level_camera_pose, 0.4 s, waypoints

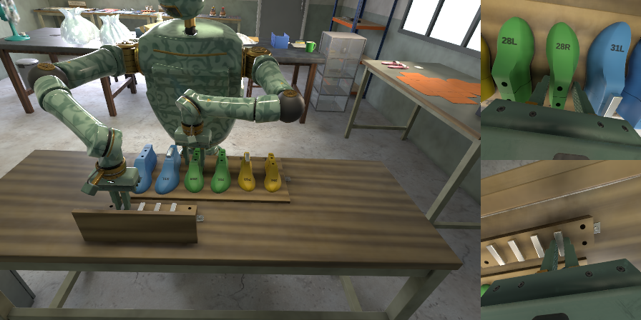R -309 539 528, 0 100 0, -100 0 -1, 13. L -133 522 731, 0 100 0, -99 0 11, 43. Base. Camera 590, 3 57 82, 100 -5 0
R423635382500600500400500499013 L467630433500600500401500511043 B500500500

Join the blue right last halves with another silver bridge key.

R423618389500600500400500499000
